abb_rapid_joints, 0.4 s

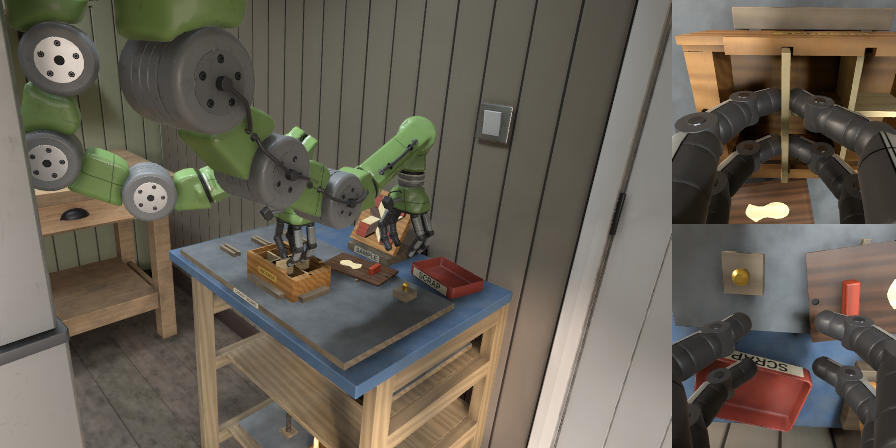R joints -6 44 8 57 126 140 40, 650 -134 919, 0 0 -100, -3 100 0, 41, tips 18 -29 147, 18 29 147, -18 29 147, -18 -29 147. L joints -23 -13 66 57 125 143 53, 464 35 885, -1 -1 -100, 8 100 -1, 0, tips 19 8 146, 18 -7 147, -18 -6 146, -18 9 146. Torso joints 717. Base. Camera -212 -707 1347, 69 63 -35, 69 -72 5
T_ROB_R: MoveAbsJ [-6.5,43.9,7.8,57.4,125.6,140.3,40.3], vmax, fine, tool0;
T_ROB_R: g_MoveTo 41.4;
T_ROB_R: Set_thumb [18.4,-28.9,146.7];
T_ROB_R: Set_index [18.4,28.5,146.9];
T_ROB_R: Set_middle [-18.4,28.5,146.9];
T_ROB_R: Set_ring [-18.4,-28.6,146.9];
T_ROB_L: MoveAbsJ [-22.7,-13.5,66.3,57.4,124.7,142.6,52.7], vmax, fine, tool0;
T_ROB_L: g_MoveTo 0.0;
T_ROB_L: Set_thumb [18.5,8.0,146.3];
T_ROB_L: Set_index [18.4,-6.9,146.6];
T_ROB_L: Set_middle [-18.4,-6.3,146.2];
T_ROB_L: Set_ring [-18.4,8.7,145.8];
Set_torso [717.0];
Set_base [0.0,0.0,0.0];

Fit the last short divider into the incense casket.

T_ROB_R: g_MoveTo 42.0;
T_ROB_R: Set_thumb [18.4,-29.3,146.2];
T_ROB_R: Set_index [18.4,28.9,147.0];
T_ROB_R: Set_middle [-18.4,28.9,147.0];
T_ROB_R: Set_ring [-18.4,-28.9,147.0];
T_ROB_L: MoveAbsJ [-22.7,-13.2,63.9,58.4,126.3,140.5,54.2], vmax, fine, tool0;
T_ROB_L: Set_thumb [18.5,-8.1,138.2];
T_ROB_L: Set_index [18.4,18.1,132.5];
T_ROB_L: Set_middle [-18.4,15.7,134.2];
T_ROB_L: Set_ring [-18.4,-13.7,133.3];
Set_base [-0.1,-0.1,0.0];
